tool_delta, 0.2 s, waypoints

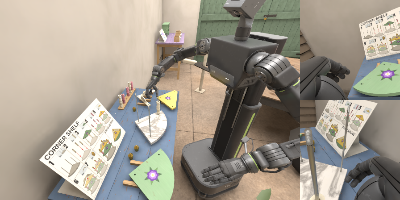R 0 567 895, 22 86 -46, -92 3 -39, 42, tips 12 12 105, 20 67 106, 5 67 106, -9 33 56, -18 33 50. L 221 552 320, -44 87 23, 87 35 35, 81, tips 13 10 103, 18 -89 104, 3 -90 105, -11 -90 102, -24 -88 86. Base. Camera 729, -2 55 83, 100 4 0

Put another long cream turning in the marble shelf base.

R474530482487501519501t500500500i500500500m500500500r500500500l500500500 L500500500 B500500500
